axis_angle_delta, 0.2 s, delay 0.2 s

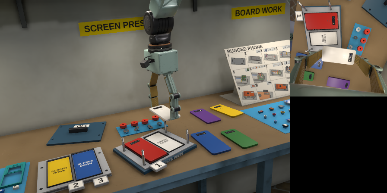R 91 -775 902, 0 -2 -100, 13 -99 2, 141. Base. Camera 442 106 1277, -29 -91 -31, -94 33 -9

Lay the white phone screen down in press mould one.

position: 4.0 7.8 -1.0; rotation: 0.15 0.01 0.99 8.4; gripper: 13.2
base: 0.0 0.0 0.0
